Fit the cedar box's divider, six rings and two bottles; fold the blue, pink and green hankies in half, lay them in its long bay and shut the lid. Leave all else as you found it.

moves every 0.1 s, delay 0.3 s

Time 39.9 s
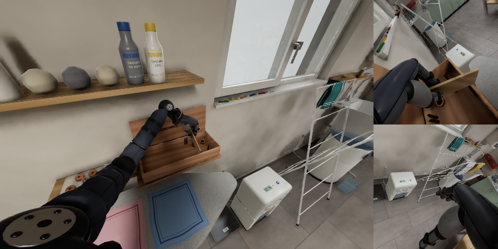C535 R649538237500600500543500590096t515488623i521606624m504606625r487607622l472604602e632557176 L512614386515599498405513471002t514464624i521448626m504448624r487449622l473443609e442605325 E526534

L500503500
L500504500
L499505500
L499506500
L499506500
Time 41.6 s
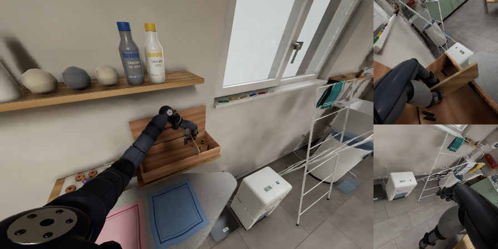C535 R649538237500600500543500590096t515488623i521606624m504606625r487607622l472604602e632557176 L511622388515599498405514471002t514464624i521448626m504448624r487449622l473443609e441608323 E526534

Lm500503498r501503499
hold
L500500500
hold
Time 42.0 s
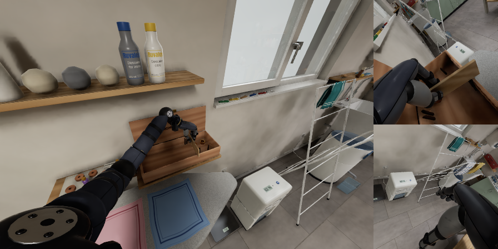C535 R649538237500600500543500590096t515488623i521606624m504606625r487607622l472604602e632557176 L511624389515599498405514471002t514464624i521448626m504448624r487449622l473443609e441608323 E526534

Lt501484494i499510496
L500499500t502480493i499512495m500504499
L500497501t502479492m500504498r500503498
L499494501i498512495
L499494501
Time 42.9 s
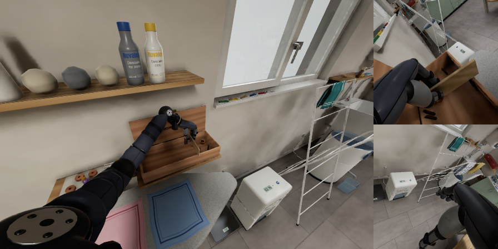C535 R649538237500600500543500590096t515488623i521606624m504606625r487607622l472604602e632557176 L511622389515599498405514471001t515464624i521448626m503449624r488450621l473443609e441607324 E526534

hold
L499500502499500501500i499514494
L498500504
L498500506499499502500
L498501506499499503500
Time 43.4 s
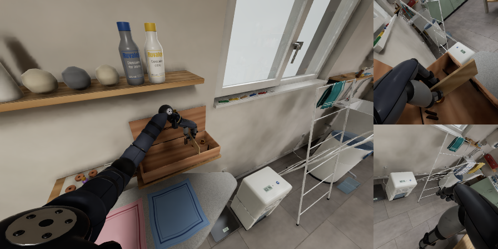C535 R649538237500600500543500590096t515488623i521606624m504606625r487607622l472604602e632557176 L511622389515599498405513471001t515464624i521447626m503449624r488450621l473443609e442606324 E526534

L497500507499499503500
L497500508
L498500507500499502500
L498501504
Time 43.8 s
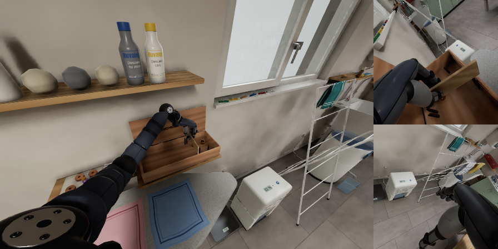C535 R649538237500600500543500590096t515488623i521606624m504606625r487607622l472604602e632557176 L510622392511599496405510470001t515464624i523448626m503449624r487450621l473443609e443604326 E526534

L499501502500500501500
L499502501
L500503500
L500505500
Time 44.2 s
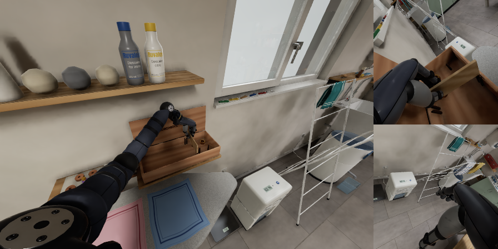C535 R649538237500600500543500590096t515488623i521606624m504606625r487607622l472604602e632557176 L509622394509600496405507469001t515464624i523448626m503449624r487450621l473443609e444603327 E526534

L500505500
L500504499
L500504499
L500503500
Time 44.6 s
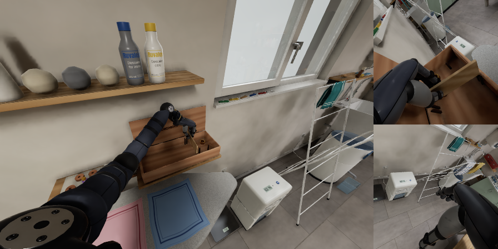C535 R649538237500600500543500590096t515488623i521606624m504606625r487607622l472604602e632557176 L509624395509600496405507469001t515464624i523448626m503449624r487450621l473443609e444603327 E526534

L500503499
L501502497
L500503497
L501504498499500500500
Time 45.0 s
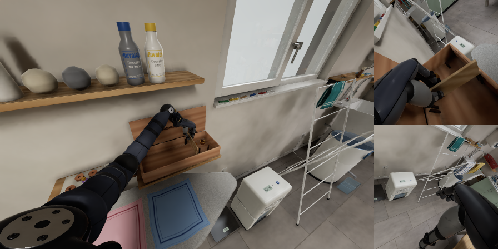C535 R649538237500600500543500590096t515488623i521606624m504606625r487607622l472604602e632557176 L509625394509600496405507469001t515464624i523448626m503449624r487450621l473443609e444604327 E526534

L501505498
L502505497
L501505497
L501506497t501480492i496514494m501504498
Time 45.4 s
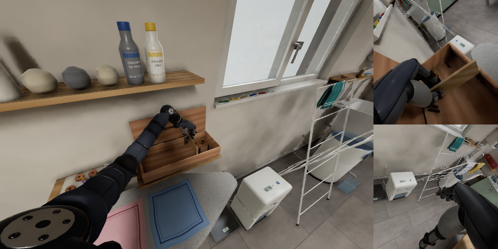C535 R649538237500600500543500590096t515488623i521606624m504606625r487607622l472604602e632557175 L509626394509600496405507469001t515464624i523448626m503449624r487450621l473443609e444604326 E526534

L502506497
L502505497
Lt504479492i500513495
L501502498
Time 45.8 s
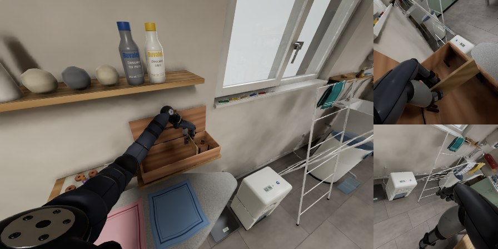C535 R649538237500600500543500590096t515488623i521606624m504606625r487607622l472604602e632557175 L509628394509600495405507469001t513464624i521448626m504449624r487450621l473443609e444605326 E526534

hold
hold
hold
hold
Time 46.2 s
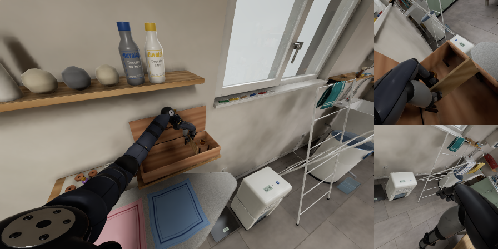C535 R649538237500600500543500590096t515488623i521606624m504606625r487607622l472604602e632557175 L509629394509600495405507469001t513464624i520448626m504449624r487450621l473443609e444605325 E526534

L501502498
L500504499
L500507499
L501508499501500500500
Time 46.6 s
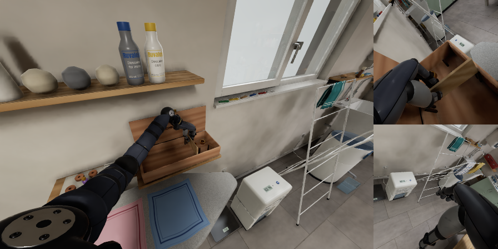C535 R649538237500600500543500590096t515488623i521606624m504606625r487607622l472604602e632557175 L509630394509600496405507469001t513464624i520448626m504449624r487450621l473443609e444605325 E526534

L501508498
L501511498
L501514499t505480493i500514494r501502500
L501516499
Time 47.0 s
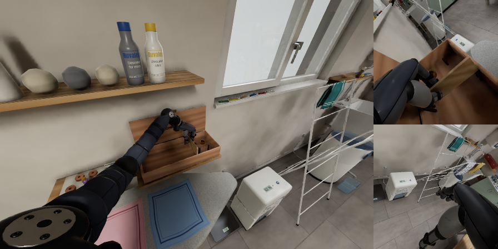C535 R649538237500600500543500590096t515488623i521606624m504606625r487607622l472604602e632557176 L509631395509600497405508469001t513464624i520448626m504449623r487450621l473443609e444606325 E526534

L501516499
L500516499
L500516499
L500515499t500480493i497514494
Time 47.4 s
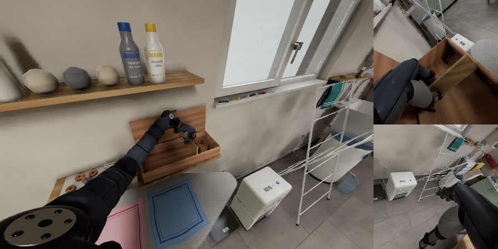C535 R649538237500600500543500590096t515488623i521606624m504606625r487607622l472604602e632557176 L509634395509600497405508469001t516464624i522448626m504449623r488450622l473443609e444607325 E526534

L500515499
L500514500
L500511501499500501500
Li500513495
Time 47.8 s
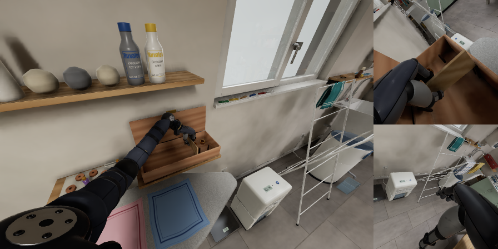C535 R649538237500600500543500590096t515488623i521606624m504606625r487607622l472604602e632557176 L509637395509600497405508469000t516464624i521448626m504449623r488450622l473443609e444608324 E526534

hold
hold
L500507500
L500505500t499480493m500503499r500502499
L500502500
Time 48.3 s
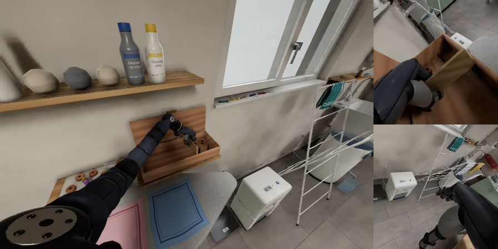C535 R649538237500600500543500590096t515488623i521606624m504606625r487607622l472604602e632557177 L509638395509600497405508469000t516464624i519448626m504449623r488450622l473443609e445608324 E526534

L500500500500500501500
L500499500501500501500
L500499500502500501500
L500498500502500501500
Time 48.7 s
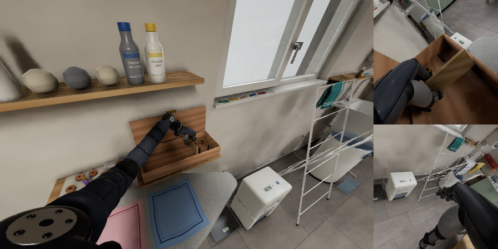C535 R649538237500600500543500590096t515488623i521606624m504606625r487607622l472604602e632557176 L509638394508600496405507469001t516464624i519448626m504449624r488450622l473443609e444608324 E526534

L500497500502500501500t499480492
L500497500502499500500
L500498500502499500500
L500497500502500501500
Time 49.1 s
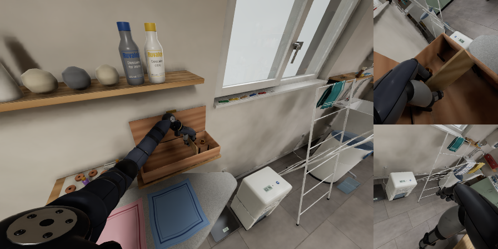C535 R649538237500600500543500590096t515488623i521606624m504606625r487607622l472604602e632557176 L509637394507600499405506469001t516464624i519448626m504449624r488450622l473443609e444608323 E526534

L500497500502500501500
L500497499502500501500t498480492i501514494m501504498
L500498499502500501500
L500498500502500501500
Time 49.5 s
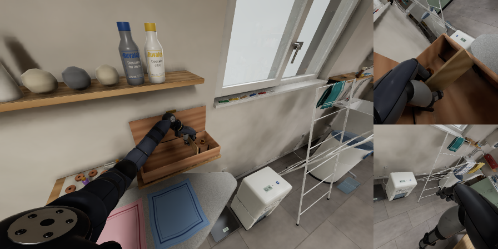C535 R649538237500600500543500590096t515488623i521606624m504606625r487607622l472604602e632557176 L509636394506600502405506469000t515464624i519448626m504449624r488450622l473443609e443609323 E526534

L500498500502500501500
L500498500502499501500
L500498499
L500499499501500500500t497481492
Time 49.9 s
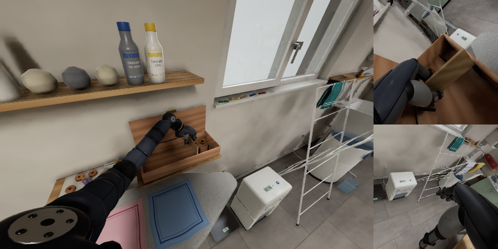C535 R649538237500600500543500590096t515488623i521606624m504606625r487607622l472604602e632557176 L509635394504600505405506469000t516464624i521448626m504448624r488450622l473443609e442609323 E526534

hold
hold
hold
L501500500
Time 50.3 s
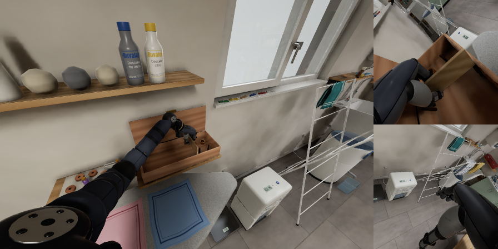C535 R649538237500600500543500590096t515488623i521606624m504606625r487607622l472604602e632557176 L509634394504600507405506468001t515464624i521448626m504448624r488450622l473443609e442609322 E526534

L502500500500500501500
L501501500
L500502500
L500503500
L500504500
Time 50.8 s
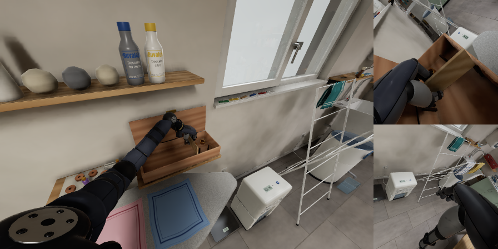C535 R649538237500600500543500590096t515488623i521606624m504606625r487607622l472604602e632557176 L509635394503600507405505468001t515464624i521448626m504449624r488450622l473443609e442609323 E526534

L500504500
L501504500
L501504501
L500504500
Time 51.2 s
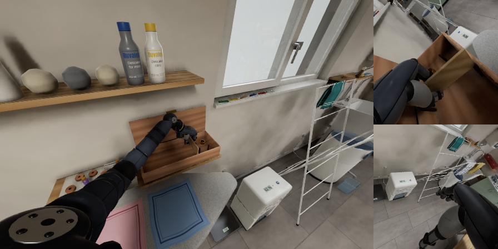C535 R649538237500600500543500590096t515488623i521606624m504606625r487607622l472604602e632557176 L509636394503600507405505468001t515464624i521448626m504449624r488450622l473443609e442609322 E526534

R500500500 L500504500t496480492i499512495
hold
L501501500
hold
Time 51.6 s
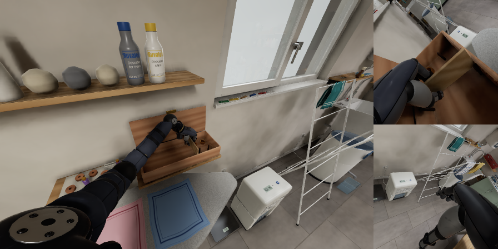C535 R649538237500600500543500590096t515488623i521606624m504606625r487607622l472604602e632557176 L509637394503600507405505468001t515464624i521448626m504449624r488450622l473443609e443610322 E526534

hold
hold
L500502501
L500503501
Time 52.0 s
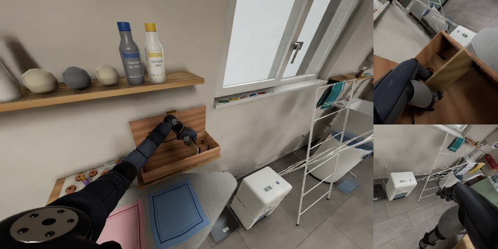C535 R649538237500600500543500590096t515488623i521606624m504606625r487607622l472604602e632557176 L510638394503600507405505468001t515464624i520448626m504449624r488450622l473443609e443610322 E526534

L501505500
L501506500
L500508500
L500508500
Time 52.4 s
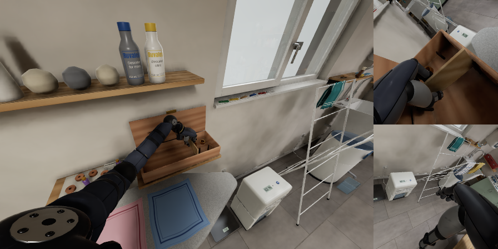C535 R649538237500600500543500590096t515488623i521606624m504606625r487607622l472604602e632557176 L509639394503600507405505468001t515464624i520448626m504449624r488450622l473443609e443610322 E526534

L500507500
L500506500
L500505500
L500504500
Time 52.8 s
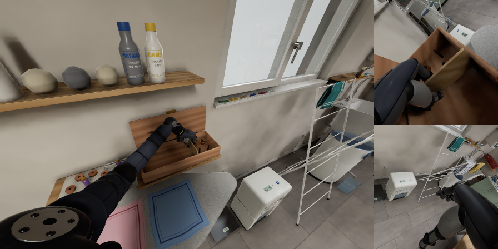C535 R649538237500600500543500590096t515488623i521606624m504606625r487607622l472604602e632557176 L509642394503600507405505468001t515464624i520448626m504449624r488450622l473443609e443611321 E526534

hold
L500501500
hold
hold
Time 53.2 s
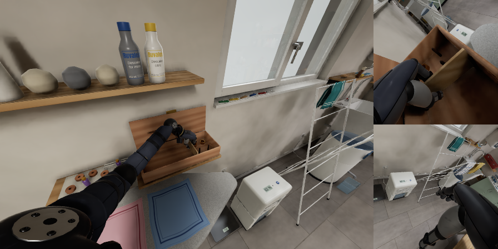C535 R649538237500600500543500590096t515488623i521606624m504606625r487607622l472604602e632557176 L509644394503600507405505468001t515464624i520448626m504449624r488450622l473443609e443612321 E526534

Lt497490497i500506498m500502499
Lt500501500i500501500m500501500r500501500
Lt500501500i500499500m500498500r500498500l500498500
Lt500502500i500496500m500497500r500497500l500497500
Lt500503500m500496500r500495500l500495500
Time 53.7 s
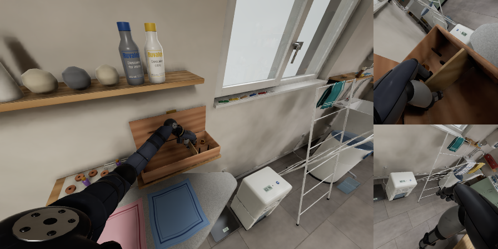C535 R649538237500600500543500590096t515488623i521606624m504606625r487607622l472604602e632557176 L509644394503600507405505468002t515465624i520448626m504449624r488450622l473443609e443612321 E526534

Lt500506500i500489500m500492501r500492499l500493500
Lt500504500i500492500m500492501r500492500
Lt500501500i500495499r500491500
Lt500498500
